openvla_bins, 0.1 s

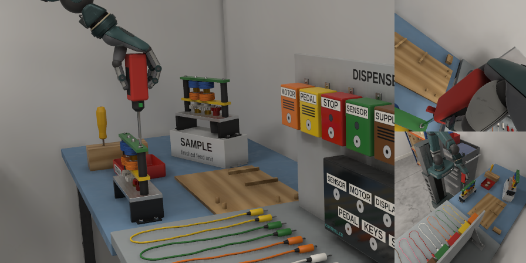R -140 -112 1455, 7 97 23, 99 -10 11, 36, tips 10 22 123, 22 71 125, 5 76 125. Base. Camera 1320, -6 -98 -20

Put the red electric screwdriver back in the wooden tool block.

127 127 131 127 124 127 56 128 128 128 128 128 128 128 128 128 128 128 128
